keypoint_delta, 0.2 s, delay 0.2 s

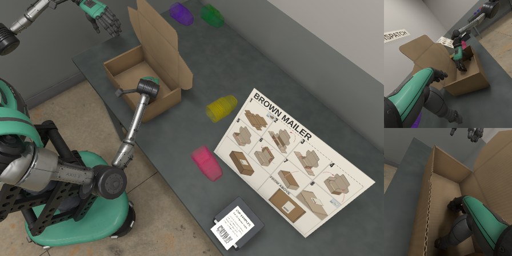R -165 958 678, 1 100 1, -18 -1 98, 85, tips 17 -6 124, 21 96 125, 5 93 124, -13 97 122, -28 97 106. L -336 822 903, 32 93 -17, -75 36 55, 96, tips 16 12 123, 21 -106 124, 4 -107 125, -13 -107 122, -28 -104 102. Base. Camera 1794, 2 87 49, 100 -2 0

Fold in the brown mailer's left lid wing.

R502513499499499503500501494t498504501i500500500m499503501r500500500l500501499 L490505559543500466544456509t499500500i500500500m500500500r500500500l500500500 B500500500
